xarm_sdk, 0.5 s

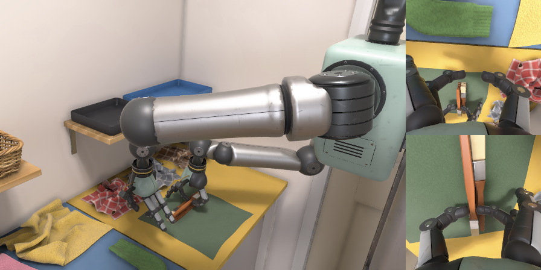R 519 -9 830, 11 -1 -99, 99 0 11, 12, tips 0 -17 129, 23 82 143, 0 13 130, -23 82 143. L 559 198 884, 0 -1 -100, 100 0 0, 26, tips 0 23 129, 23 -103 129, 0 -20 130, -23 -100 131. Base. Camera -24 854 1549, 47 -79 -41, -84 -54 8
right.set_servo_cartesian([519.2, -8.9, 829.6, 173.6, 0.5, 90.1])
right.set_gripper_position(83)
right.move_thumb(0.0, -17.3, 128.6)
right.move_index(23.0, 81.6, 143.1)
right.move_middle(0.0, 12.8, 130.4)
right.move_ring(-23.0, 82.4, 143.4)
left.set_servo_cartesian([559.1, 197.9, 883.7, 179.8, 0.3, 90.0])
left.set_gripper_position(174)
left.move_thumb(0.0, 23.1, 128.7)
left.move_index(23.0, -102.8, 128.9)
left.move_middle(0.0, -20.4, 130.3)
left.move_ring(-23.0, -100.2, 131.3)
base.move(0.0, 0.0, 0.0)

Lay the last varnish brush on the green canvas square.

right.set_gripper_position(111)
right.move_thumb(0.0, -19.9, 128.9)
right.move_index(23.0, 81.7, 143.0)
right.move_middle(0.0, 14.8, 131.1)
right.move_ring(-23.0, 83.2, 142.6)
left.set_gripper_position(177)
left.move_thumb(0.0, 23.0, 128.7)
left.move_index(23.0, -102.7, 129.0)
left.move_middle(0.0, -20.7, 130.4)
left.move_ring(-23.0, -103.1, 128.6)
base.move(0.1, 0.1, 0.0)
